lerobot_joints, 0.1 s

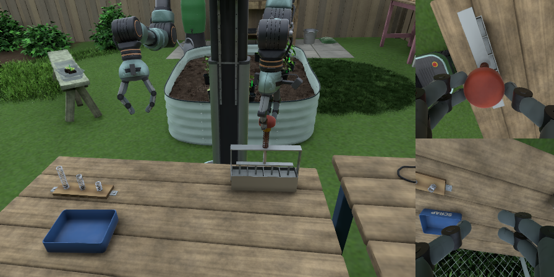R joints 19 -2 90 6 -90 -111, 585 -197 257, 31 13 -94, -39 92 0, 31, tips 0 -25 145, 12 24 146, -12 24 146. L joints 35 -5 65 -4 -100 166, 598 196 244, 0 0 -100, 96 -28 0, 42, tips 0 30 145, 12 -29 146, -12 -29 146. Torso joints 890. Base. Camera 1347 181 618, -84 -18 -50, -19 98 -4
{"right_j1.pos": 18.7, "right_j2.pos": -1.6, "right_j3.pos": 90.3, "right_j4.pos": 6.0, "right_j5.pos": -90.5, "right_j6.pos": -111.4, "right_grip.pos": 25, "right_thumb_x.pos": 0.0, "right_thumb_y.pos": -25.0, "right_thumb_z.pos": 145.2, "right_index_x.pos": 11.5, "right_index_y.pos": 23.6, "right_index_z.pos": 146.2, "right_middle_x.pos": -11.5, "right_middle_y.pos": 23.6, "right_middle_z.pos": 146.2, "left_j1.pos": 35.2, "left_j2.pos": -4.9, "left_j3.pos": 64.5, "left_j4.pos": -4.1, "left_j5.pos": -99.6, "left_j6.pos": 165.7, "left_grip.pos": 33, "left_thumb_x.pos": 0.0, "left_thumb_y.pos": 30.5, "left_thumb_z.pos": 145.3, "left_index_x.pos": 11.5, "left_index_y.pos": -28.5, "left_index_z.pos": 146.1, "left_middle_x.pos": -11.5, "left_middle_y.pos": -28.6, "left_middle_z.pos": 146.4, "t1.pos": 889.6, "forward.pos": 0.0, "left.pos": 0.0, "turn_left.pos": 0.0}

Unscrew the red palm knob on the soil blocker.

{"right_j1.pos": 18.7, "right_j2.pos": -1.6, "right_j3.pos": 90.3, "right_j4.pos": 6.1, "right_j5.pos": -90.5, "right_j6.pos": -111.4, "right_grip.pos": 25, "right_thumb_x.pos": 0.0, "right_thumb_y.pos": -25.3, "right_thumb_z.pos": 145.3, "right_index_x.pos": 11.5, "right_index_y.pos": 23.9, "right_index_z.pos": 146.3, "right_middle_x.pos": -11.5, "right_middle_y.pos": 23.9, "right_middle_z.pos": 146.3, "left_j1.pos": 35.3, "left_j2.pos": -4.9, "left_j3.pos": 64.4, "left_j4.pos": -4.1, "left_j5.pos": -99.6, "left_j6.pos": 165.8, "left_grip.pos": 38, "left_thumb_x.pos": 0.0, "left_thumb_y.pos": 32.8, "left_thumb_z.pos": 145.3, "left_index_x.pos": 11.5, "left_index_y.pos": -31.3, "left_index_z.pos": 146.1, "left_middle_x.pos": -11.5, "left_middle_y.pos": -32.2, "left_middle_z.pos": 146.4, "t1.pos": 889.5, "forward.pos": 0.0, "left.pos": 0.0, "turn_left.pos": 0.0}
